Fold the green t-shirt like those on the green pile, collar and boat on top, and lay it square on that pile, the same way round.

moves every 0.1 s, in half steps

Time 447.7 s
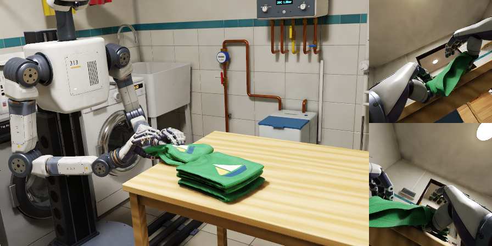C516 R471611572596518480517402496062t515509624i521582625m504589625r487586621l472595607e340626596 L484621598555524420487597520012t515467624i521441625m504440625r488446622l472444609e430620718

Rt500504500i500495500m500495500r500495500l500489502
Rt500504500i500495500m500495500r500495500
Rt500504500i500495500m500495500r500495500l500494500
Rt500504500i500495500m500495500r500495500l500494500
Rt500504500i500496500m500495500r500495500l500494500
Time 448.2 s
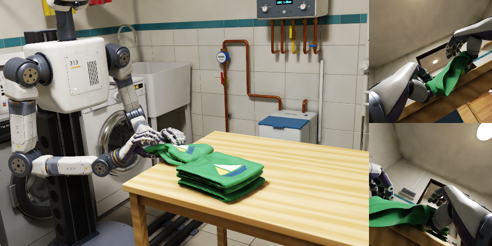C516 R471611572596518480517402496049t515514624i521574625m504581625r488578621l472580609e340626596 L484621598555524420487597520012t515467624i521441625m504440625r488446622l472444609e430620718

Rt500504500i500496500m500495500r500495500l500494500
Rt500504500i500496500m500495500r500495500l500494500
Rt500504500i500496500m500495500r500495500l500494500
Rt500504500i500496500m500495500r500496500l500495500
Rt500505500i500496500m500495500r500496500l500495500
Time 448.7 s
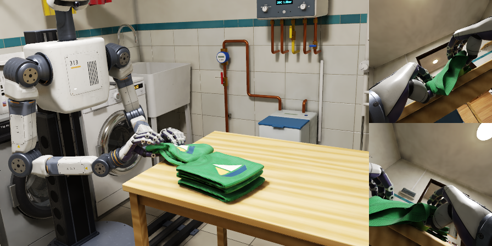C516 R471611572596518480517402496036t515519624i521568625m504573625r488570621l472571609e340626596 L484621598555524420487597520012t515467624i521441625m504440625r488446622l472444609e430620718

Rt500505500i500496500m500495500r500496500l500495500
Rt500505500i500496500m500495500r500496500l500495500
Rt500505500i500496500m500495500r500496500l500495500
Rt500505500i500496500m500495500r500496500l500495500
Rt500506500i500496500m500495500r500496500l500495500
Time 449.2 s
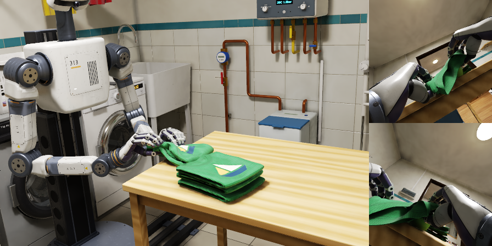C516 R471611572596518480517402496022t515526625i521562625m504565625r488564621l472562609e340626596 L484621598555524420487597520012t515467624i521441625m504440625r488446622l472444609e430620718

Rt500506500i500496500m500495500r500496500l500495500
Rt500506500i500496500m500495500r500496500l500495500
Rt500506500i500495500m500495500r500496500l501495500
Rt500506500i500495500m500495500r500496500l501495500
Rt500507499i500495500m500495500r500496500l500495500
